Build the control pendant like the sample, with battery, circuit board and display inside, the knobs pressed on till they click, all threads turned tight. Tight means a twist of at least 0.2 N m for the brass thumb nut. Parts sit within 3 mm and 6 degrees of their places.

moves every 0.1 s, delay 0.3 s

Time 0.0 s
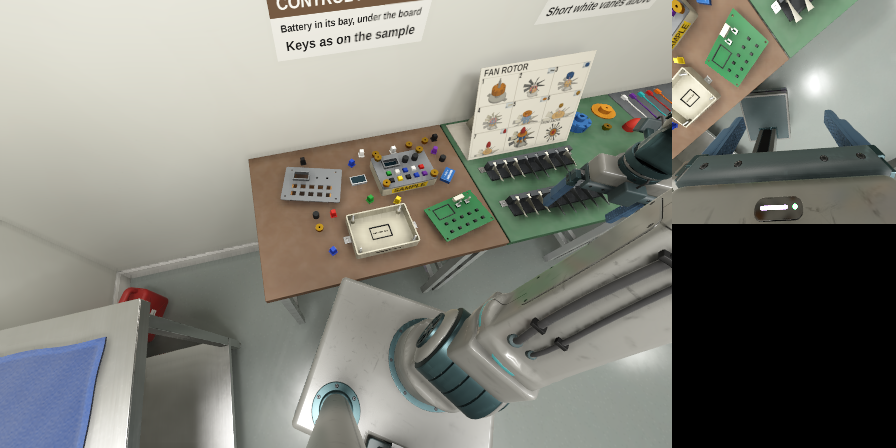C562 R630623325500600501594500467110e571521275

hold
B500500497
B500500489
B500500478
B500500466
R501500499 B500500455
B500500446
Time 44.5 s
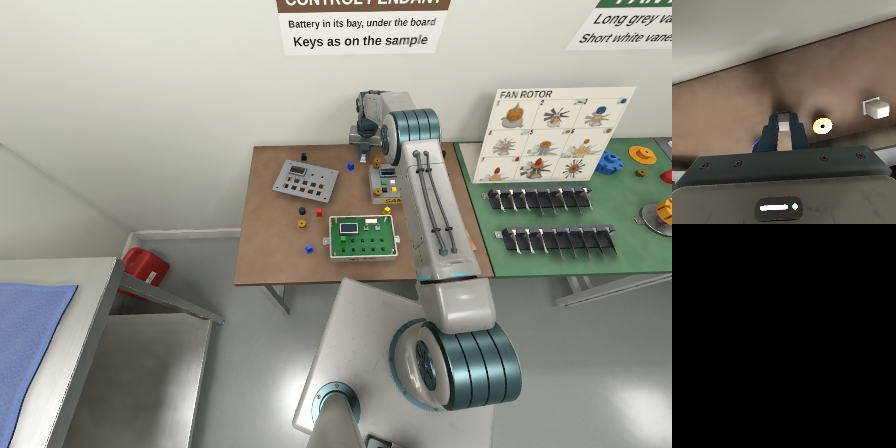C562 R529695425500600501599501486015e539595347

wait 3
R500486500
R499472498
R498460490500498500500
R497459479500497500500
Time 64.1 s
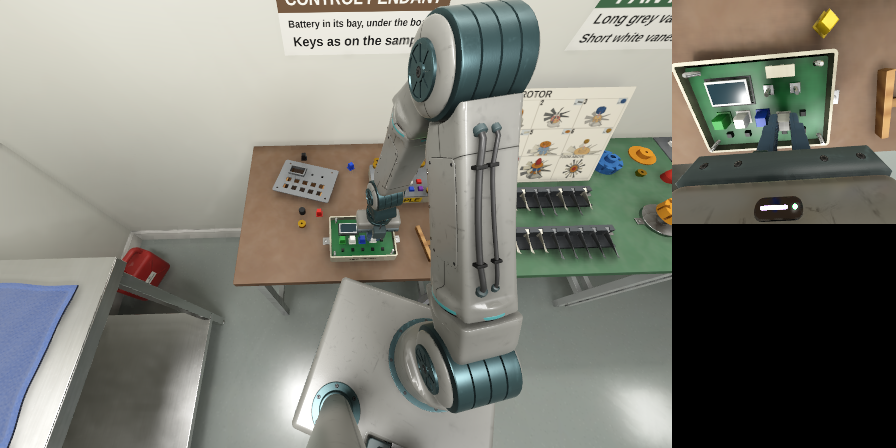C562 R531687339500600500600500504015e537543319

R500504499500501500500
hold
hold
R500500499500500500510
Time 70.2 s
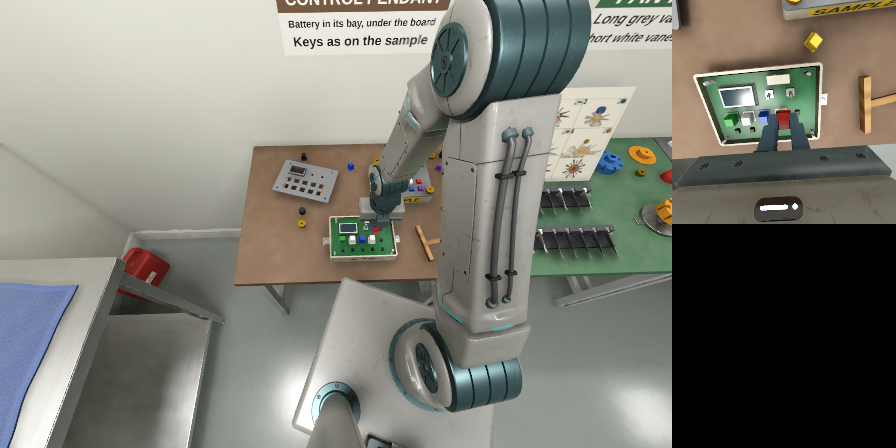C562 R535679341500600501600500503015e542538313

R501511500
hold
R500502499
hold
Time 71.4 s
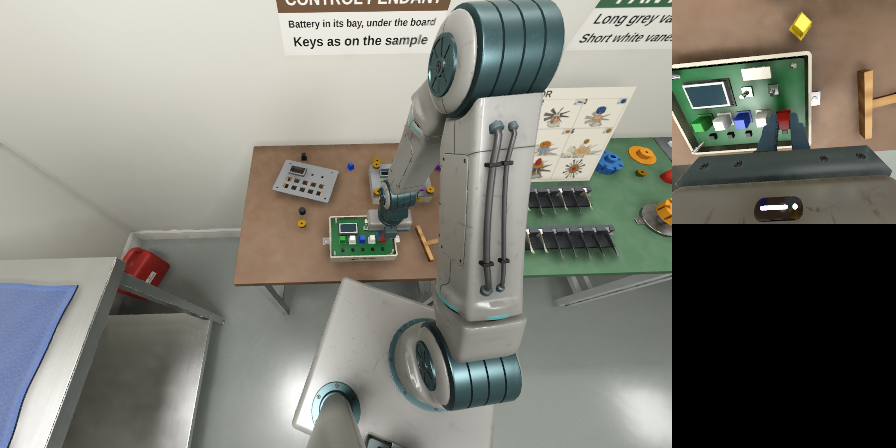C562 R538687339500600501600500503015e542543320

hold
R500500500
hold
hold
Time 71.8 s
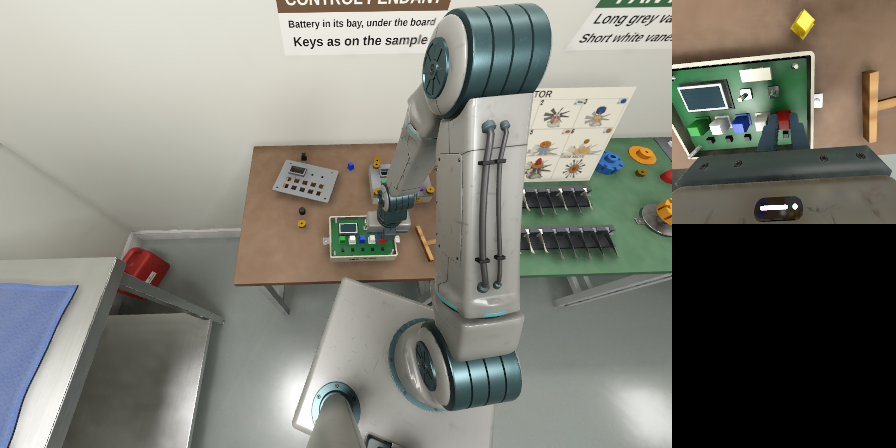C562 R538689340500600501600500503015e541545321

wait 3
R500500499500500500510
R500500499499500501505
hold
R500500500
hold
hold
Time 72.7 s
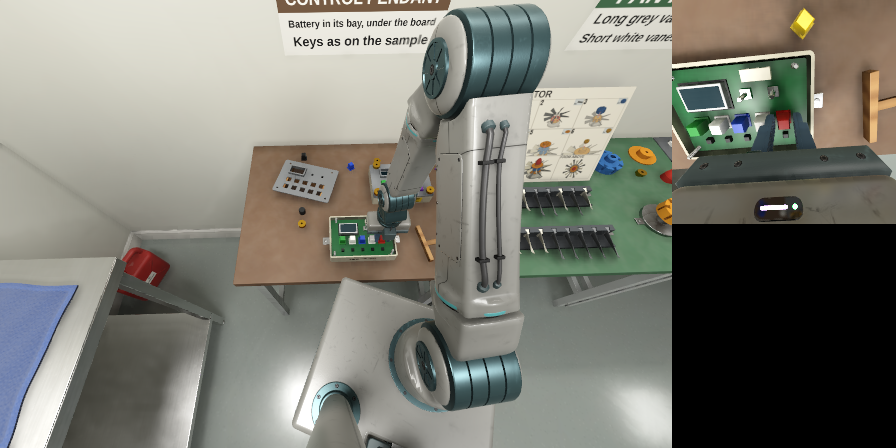C562 R538689339499600500600501503020e543545321

R501487501
R504475504500501500500
R513471515500505500500
R523476529500509500500
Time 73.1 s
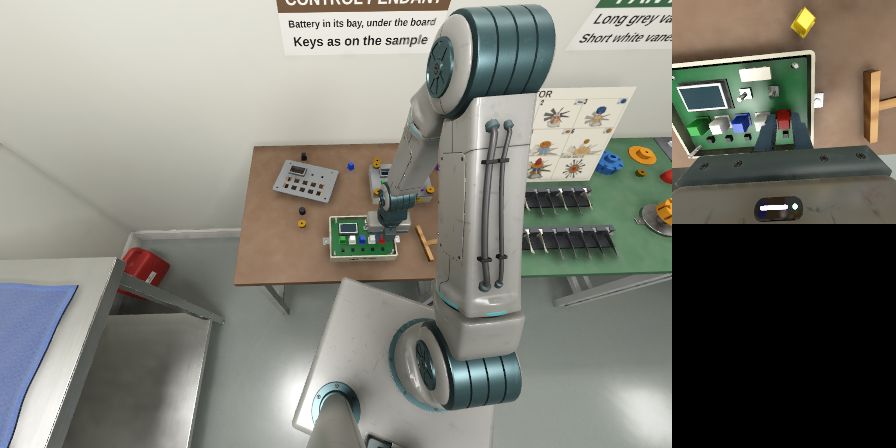C562 R538689339499600500600501503020e543543320

R531485540500510500500
R534494543500510499500
R536500544500511499500
R536501545500511500500
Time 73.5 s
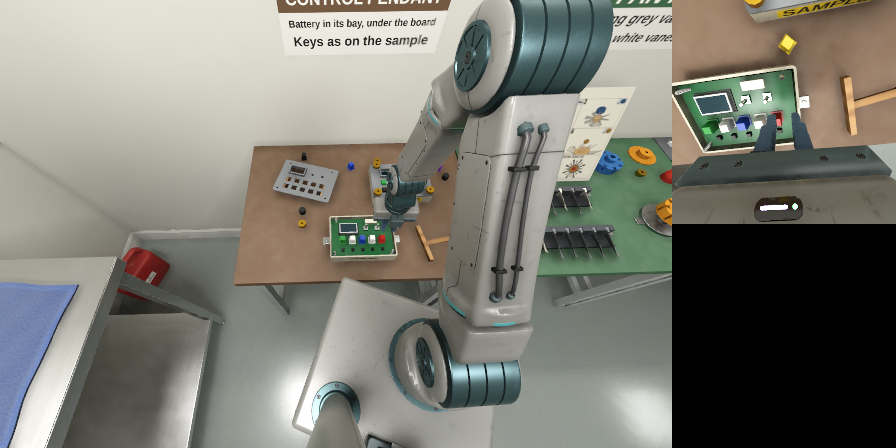C562 R545678348499600500600501494020e550538315

R536501544500511500500
R535500544501510500500
R535500544501510500500
R535500544500510500500
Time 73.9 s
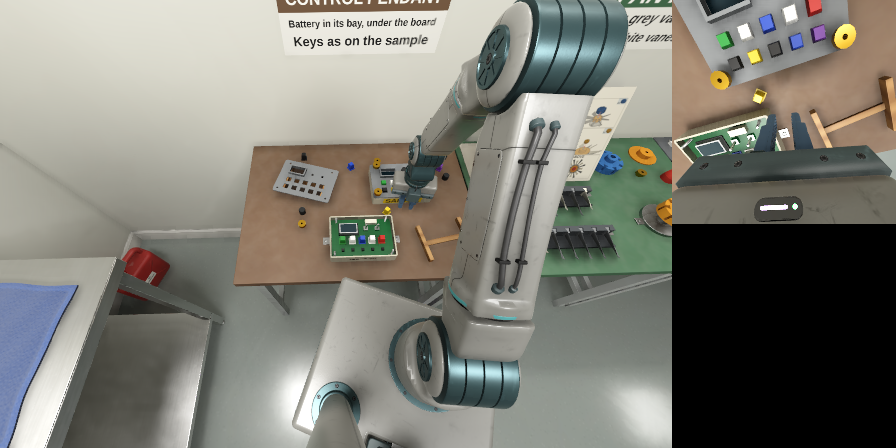C562 R560677366499600500598501479020e558545321

R536501544500511500500
R535501545500511499500
R535500545501510499500
R535500544501510500500
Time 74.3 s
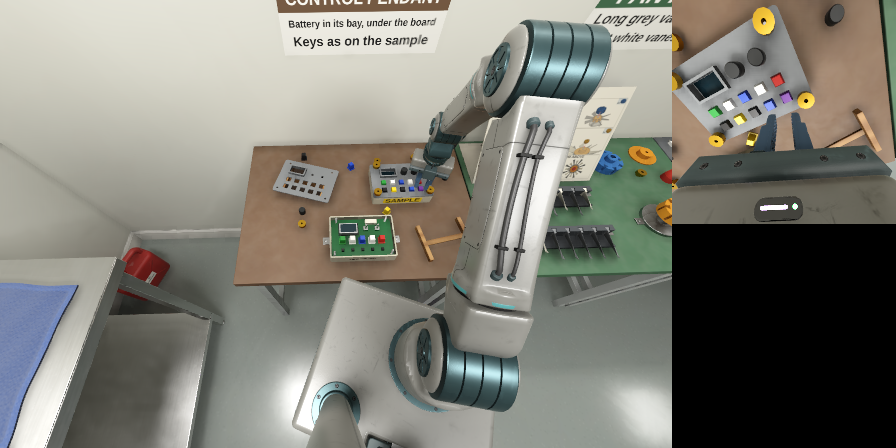C562 R575677385499600500594501465020e565554329

R536503543501511500500
R533507541500510500500
R522517530500507500500
R513525517501504500500
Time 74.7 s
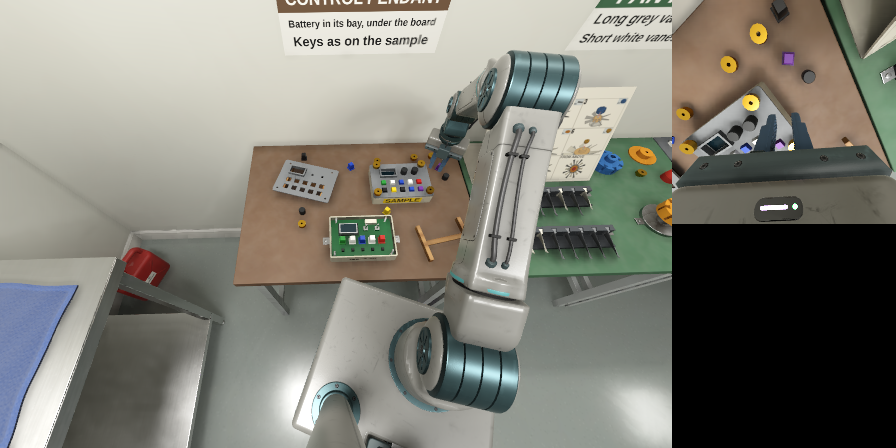C562 R590677404499600500587501451020e571569337

R505525506501502499500
R501519502501501499500
R499510501
R500504500
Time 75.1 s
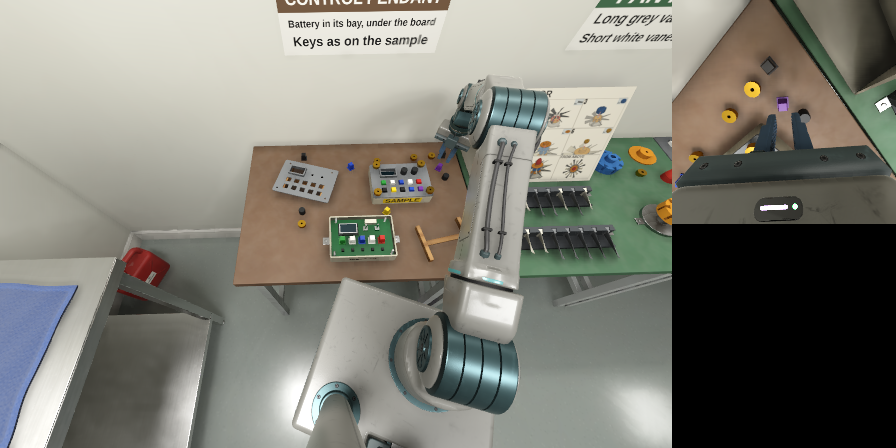C562 R598685414499600500582501443020e575584342

hold
hold
R500506500500500500512
R499513500500501500500
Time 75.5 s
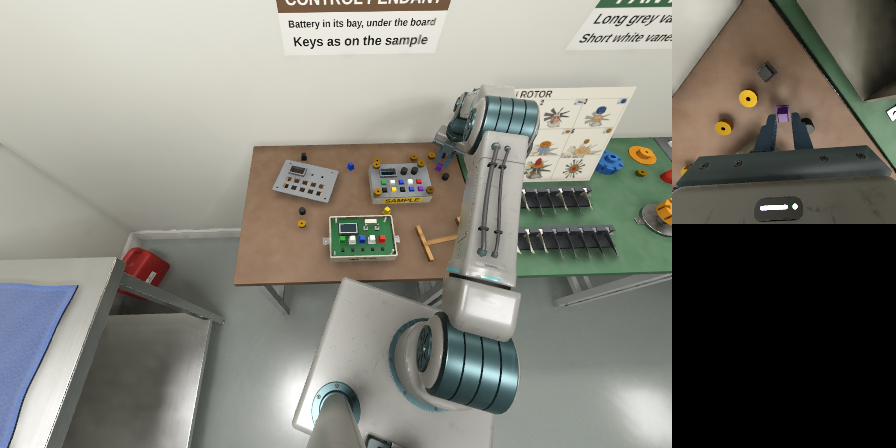C562 R598689414500600500582500442020e575586343

R499515500
R499511501
R500505500
hold
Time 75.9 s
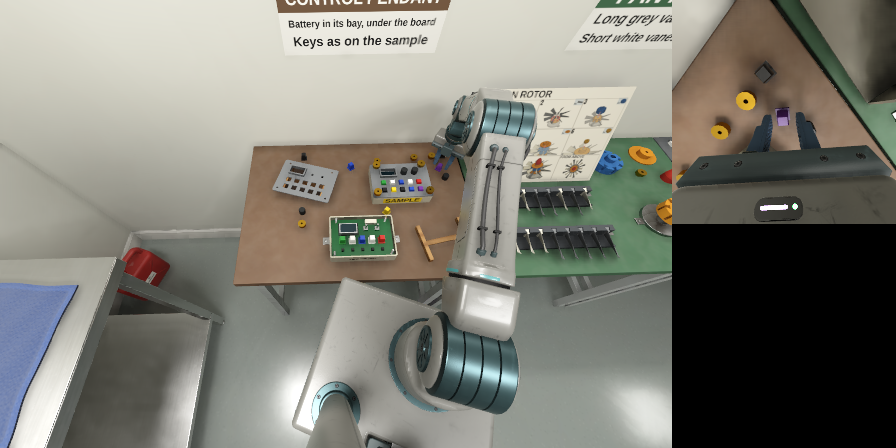C562 R598693414500600500581500441032e575588343

R500500500
hold
R500500500500500500480
hold
hold
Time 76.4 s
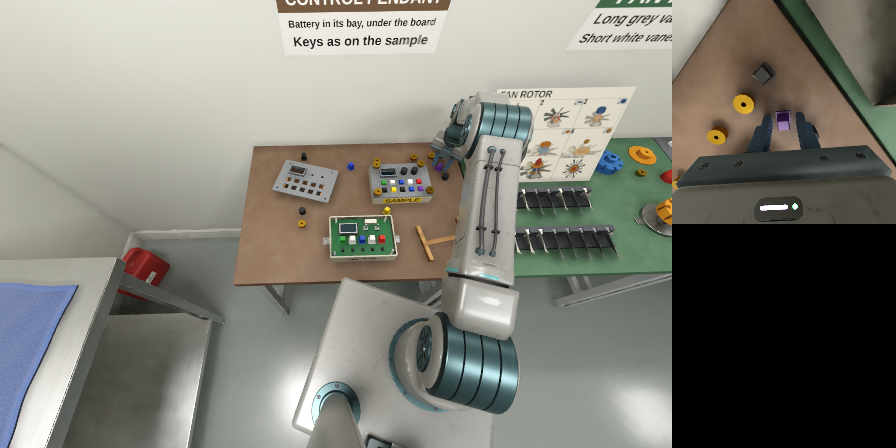C562 R598695415500600500581500441032e575590344

hold
hold
R500500500500500500496
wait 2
R500488500
R499475499500499500500
R496462494500496500500
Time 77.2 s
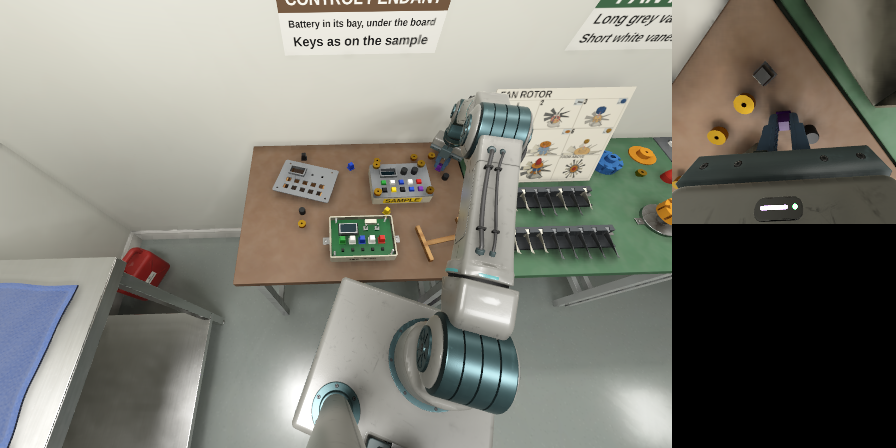C562 R598695415500600500581500441015e575589344

R491459486500493500500
R482469474500491500500
R473484463500491500500
R468495457499491500500
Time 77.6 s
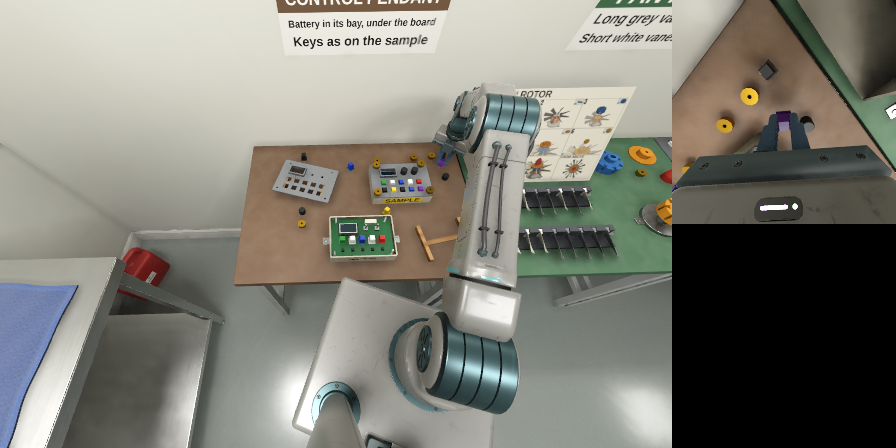C562 R597684413500600501583500445015e573577340

R468498456499491500500
R469500456499490501500
R469500456500491501500
R469500455500491500500
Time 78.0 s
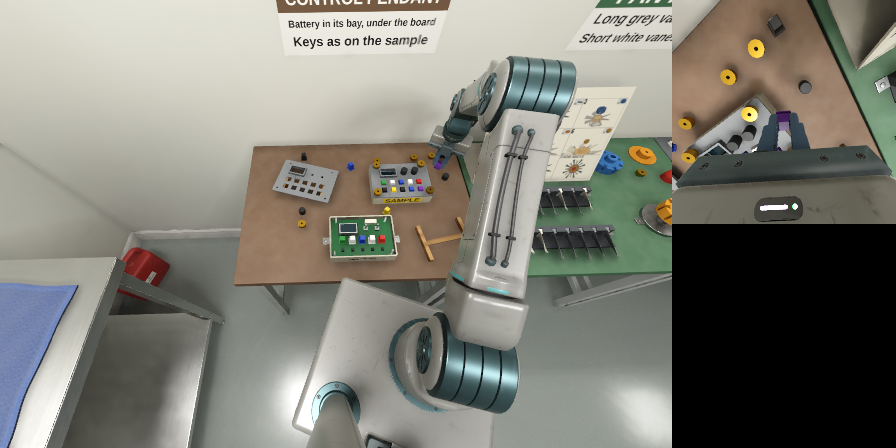C562 R586677398500600501590500456015e568560332

R468499455499491500500
R468499456499490500500
R469500456500491500500
R468500456500491500500
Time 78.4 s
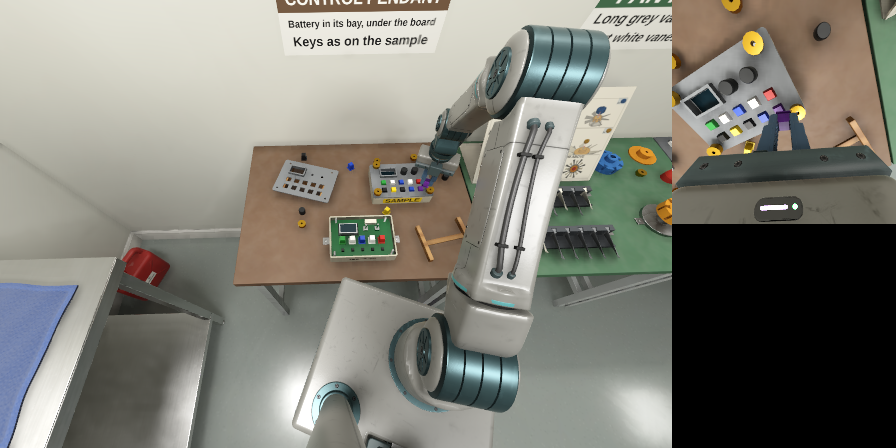C562 R572677379500600501595500469015e562548324

R468499456499491500500
R469499456499491500500
R469500456500491501500
R468500456500490501500
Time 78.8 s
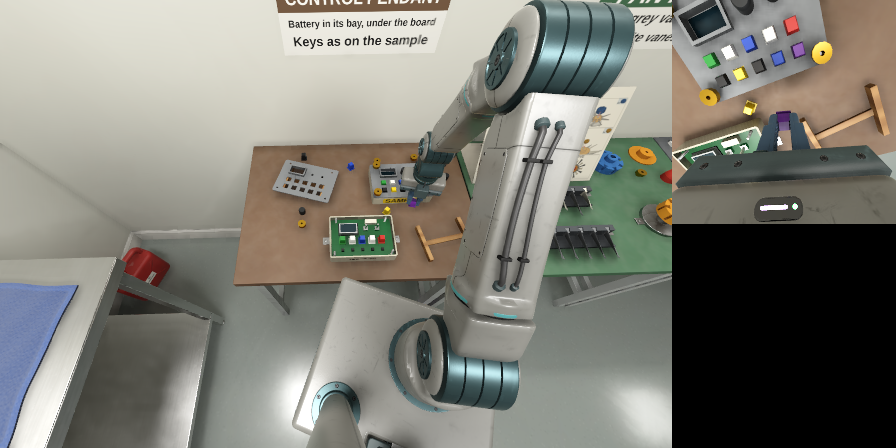C562 R559677361500600501598500482015e556541317

R470501458499491500500
R475505466499492500500
R482511475500494500500
R490516485
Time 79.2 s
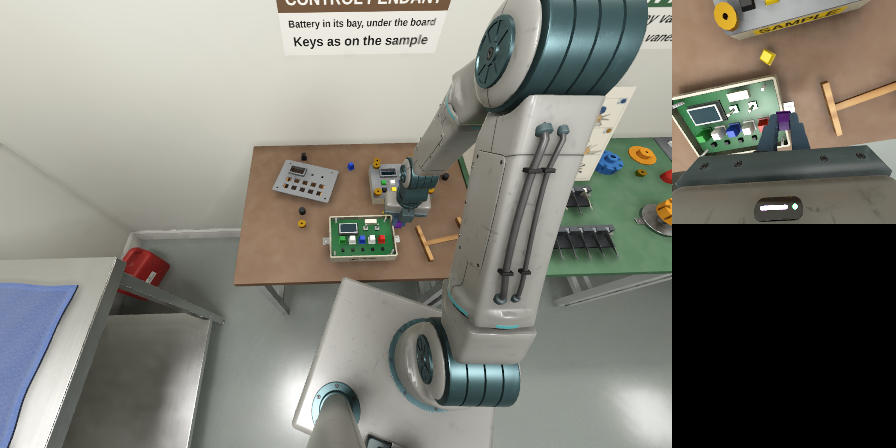C562 R546677342500600501600500496015e548536311

R495517492500499500500
R498515497
R499511499
R500506500
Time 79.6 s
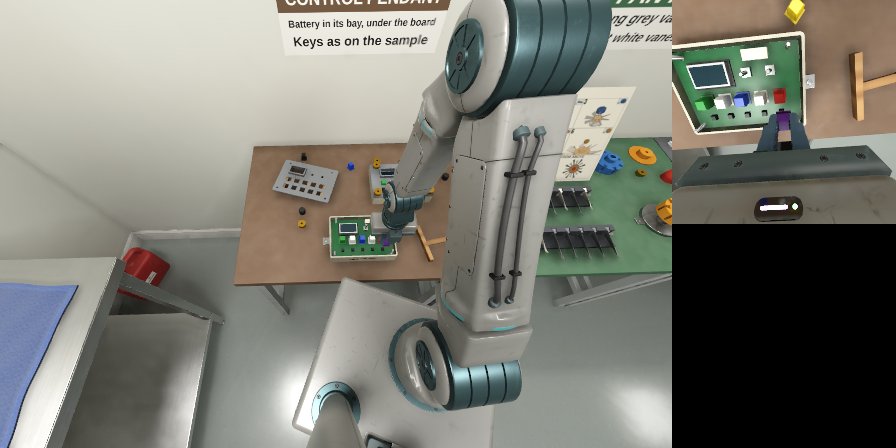C562 R539682333500600501600500503015e542539315

hold
hold
hold
R500500500
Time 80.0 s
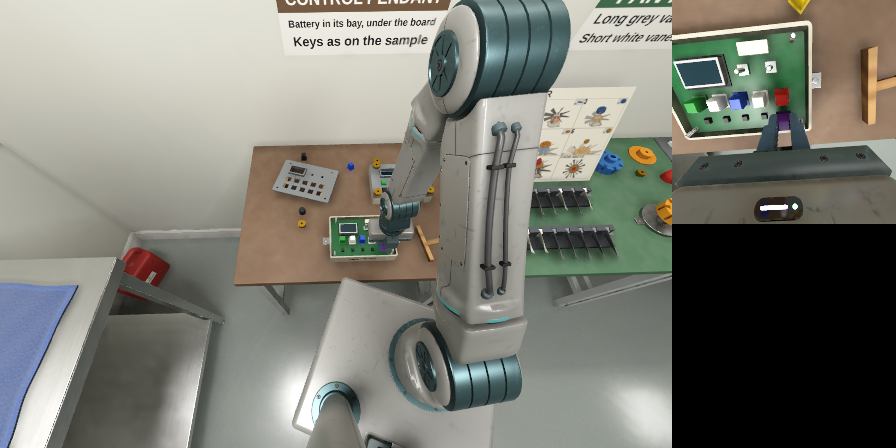C562 R539686332500600501600500503015e542541317

R500501500
R500503500
R500505500
R500506499
R500506499
R500505500
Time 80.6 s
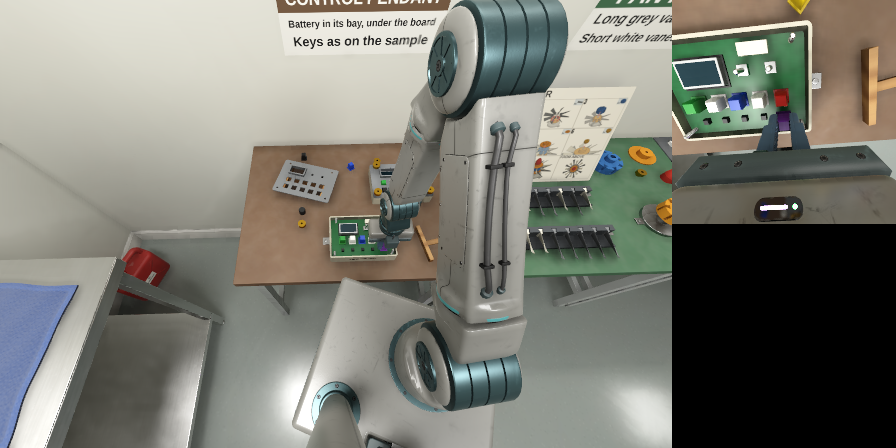C562 R539687332500600501600500503015e541542318

hold
hold
hold
R500500500500500500510
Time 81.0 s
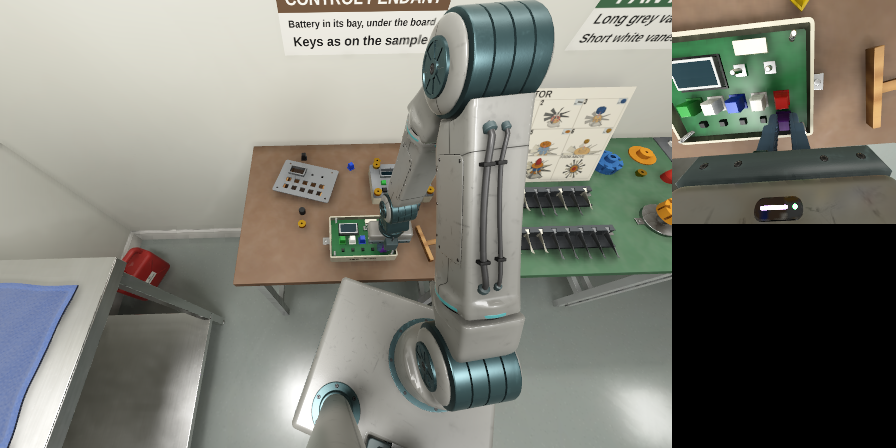C562 R539690332500600501600500503015e541544320

R500500500499500500505
hold
hold
hold
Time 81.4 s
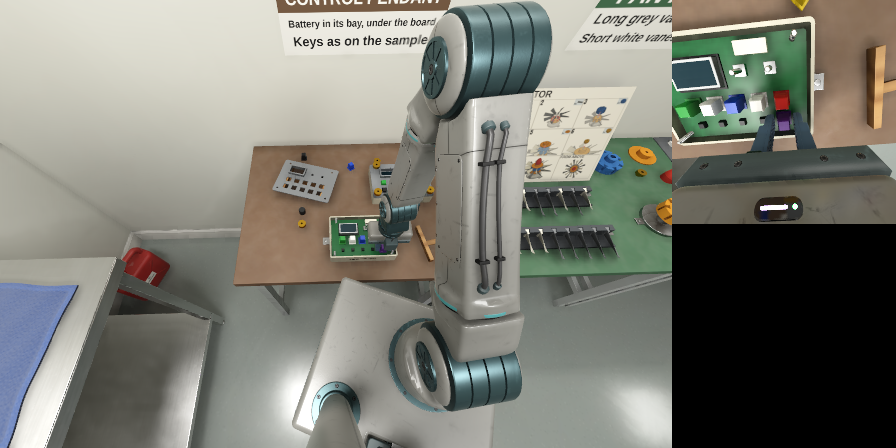C562 R539690332500600500600500503020e541544320

hold
R500487501501499500500
R499474505501498500500
R495469519500495500500
R491475536499492500500
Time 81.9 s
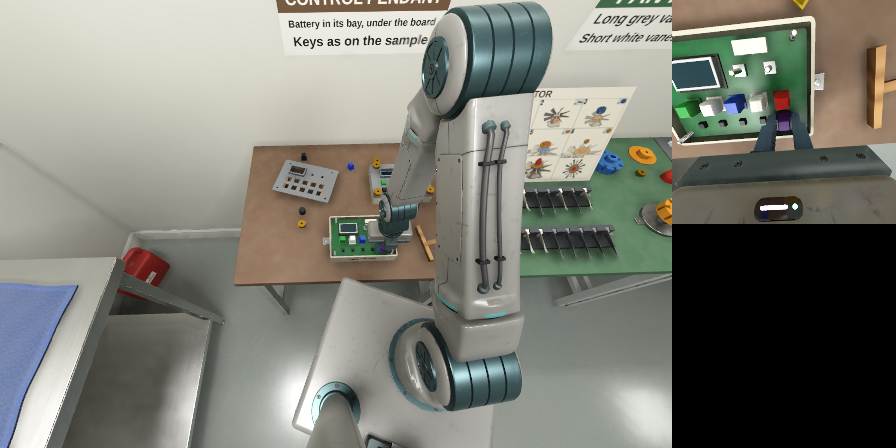C562 R539688332500600500600500503020e541542318

R488486550500490500500
R486495555500490500500
R485499556500490500500
R486500556500489500500
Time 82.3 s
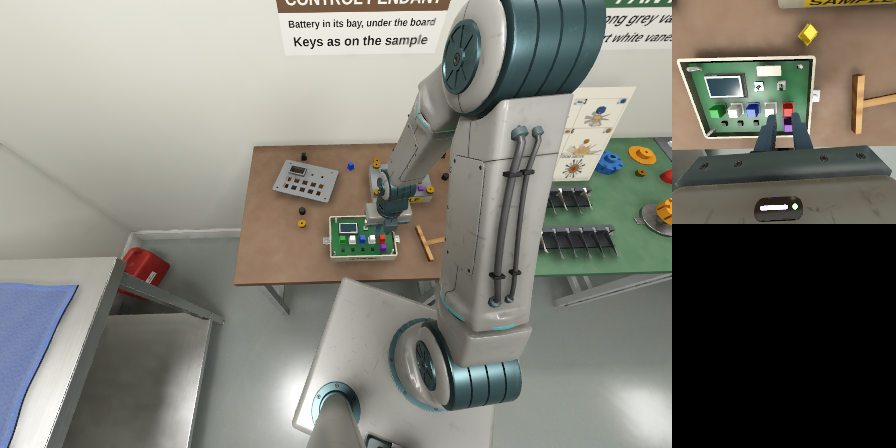C562 R535677345500600500599500513020e543537313

R486500555500489500500
R486501555501490501500
R485501556501490501500
R485500556500490500500
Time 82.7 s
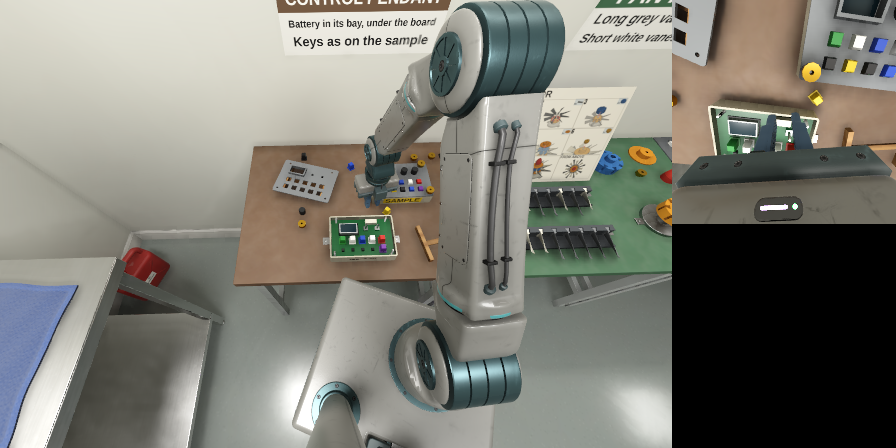C562 R529677369500600500596500529020e543545322

R485500556500490500500
R485501556501490500500
R487503556501490500500
R487506552501491500500
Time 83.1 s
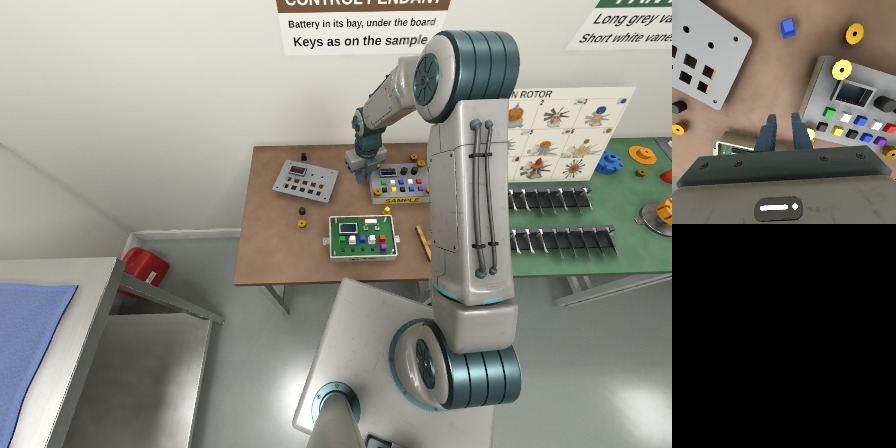C562 R523677392500600499591501542020e542558332

R490516538501493500500
R494525521501495500500
R498525508
R499520503
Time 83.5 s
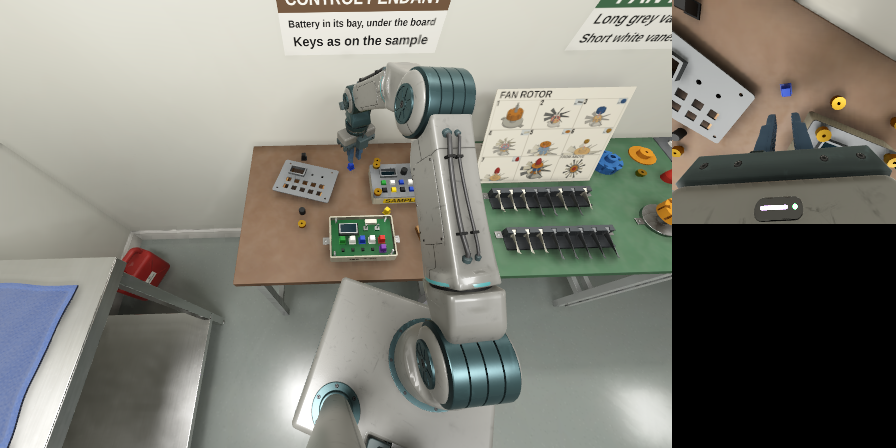C562 R518680412500600500584500554020e540575341

R500511501
hold
hold
hold
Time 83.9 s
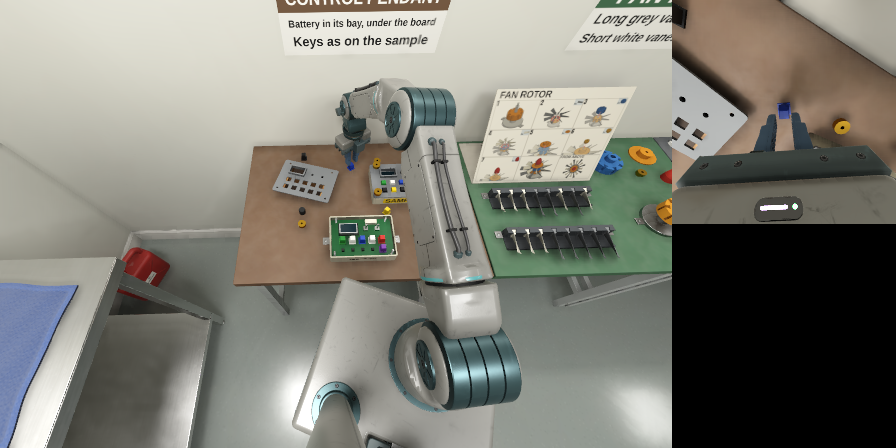C562 R517689415500600500583500555020e539583344

hold
R500504501500500500512
R500508501
R499511501
R500510500
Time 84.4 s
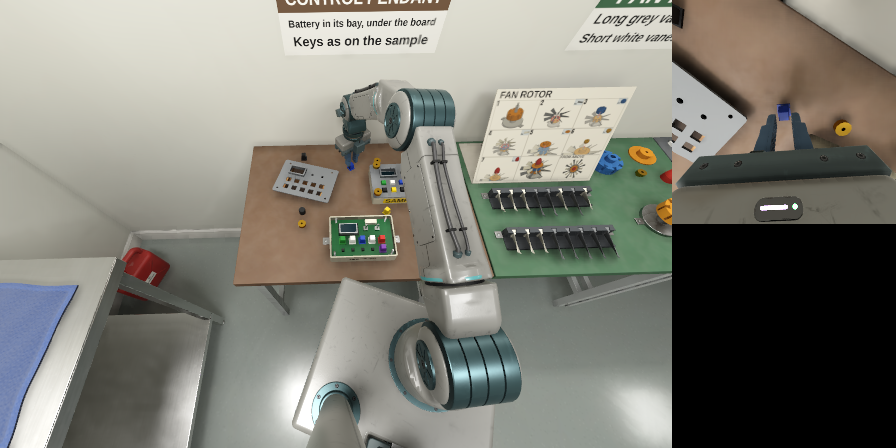C562 R517689415500600500583500555032e539583344

R500508500
R500506500
R500504500
hold
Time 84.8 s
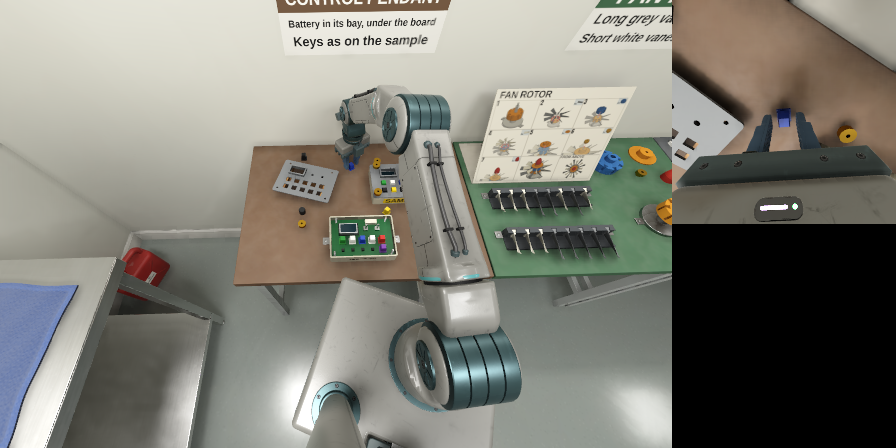C562 R517694415500600500583500555032e539586345

hold
hold
R500500500500500500480
hold
hold
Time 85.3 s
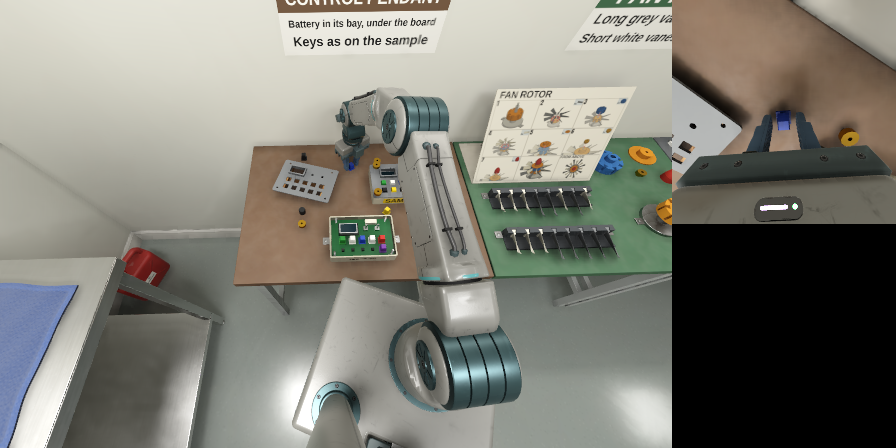C562 R517695415500600500583500555032e539587345

hold
hold
R500500500500500500496
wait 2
R500487499
R500473498500502500500
R502460491500505500500
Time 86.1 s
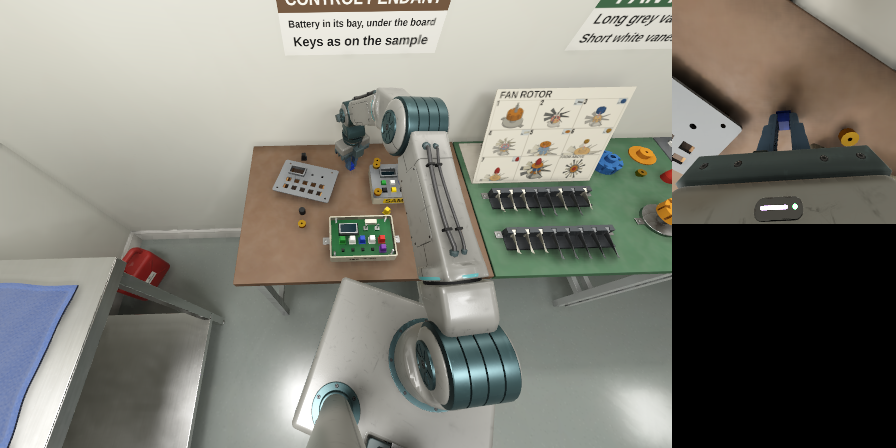C562 R517695415500600500583500555015e539587346

R504459480500508500500
R507470465500509500500
R509486451499509500500
R510496444499510500500
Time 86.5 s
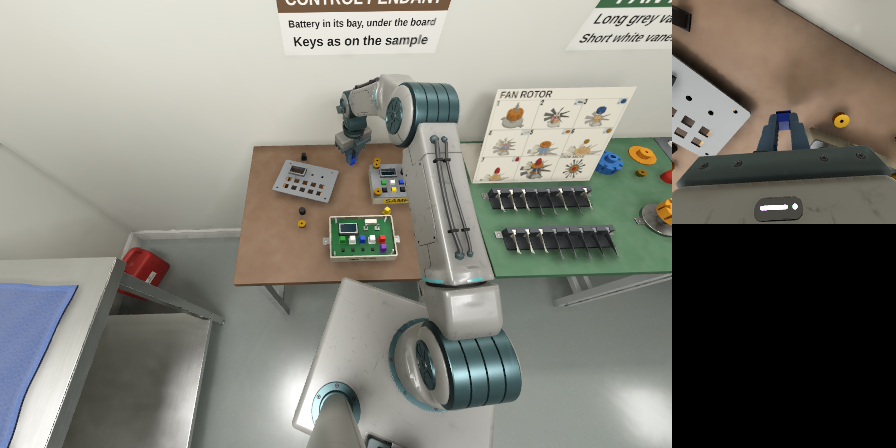C562 R517681411500600501587500550015e539574341

R510499443500510500500
R510499443500509500500
R509500443499509500500
R509500443499510500500
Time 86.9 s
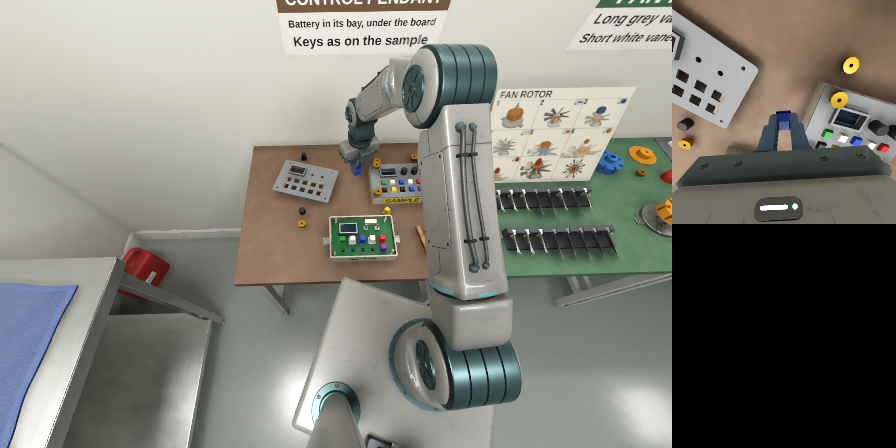C562 R521677390500600501593500537015e541556331

R510500443499510500500
R510499443500509500500
R510500443499509500500
R510500443499510500500
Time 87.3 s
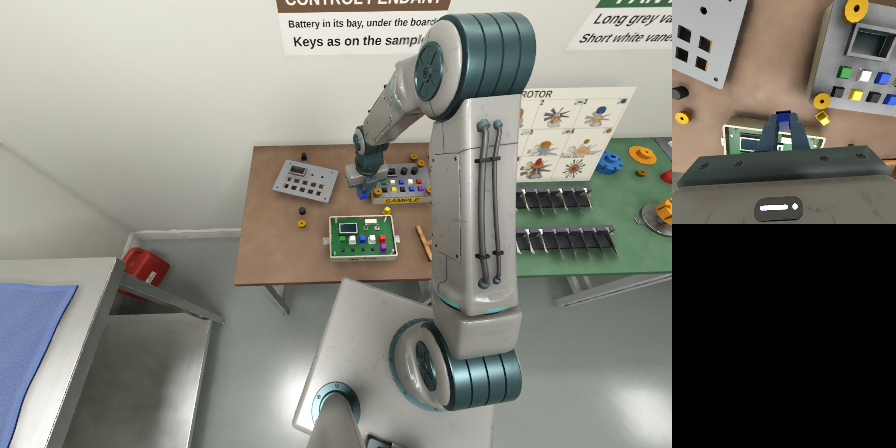C562 R525677366500600501597500524015e540544321

R509501446499510500500
R508504454500508500500
R506510465500506500500
R504515478499504500500
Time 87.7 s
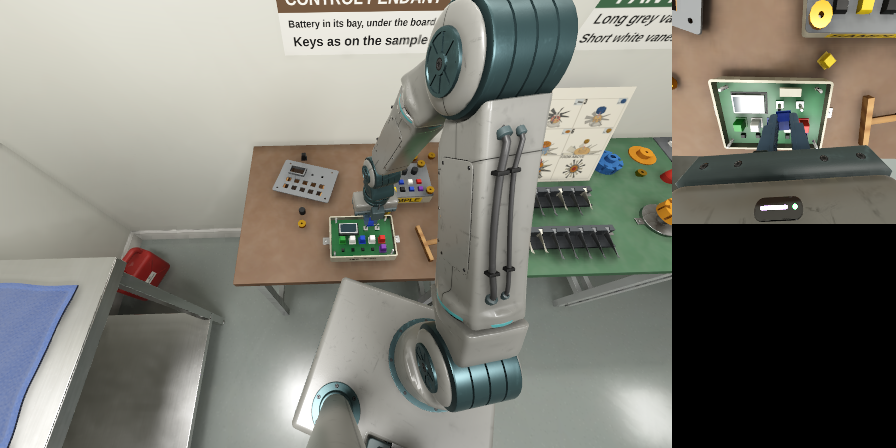C562 R530677343499600501600500510015e539537312

R502517489
R501515497500501500500
R500512499
R500507500
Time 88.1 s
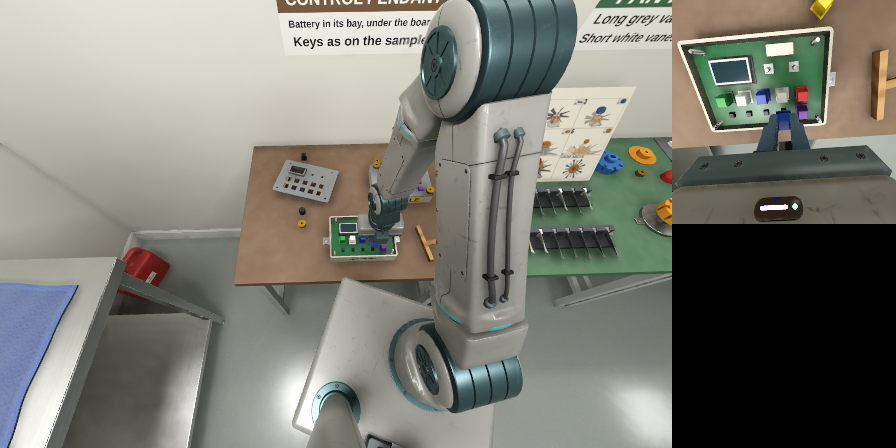C562 R531683332499600500600501504015e537539314

hold
hold
hold
hold
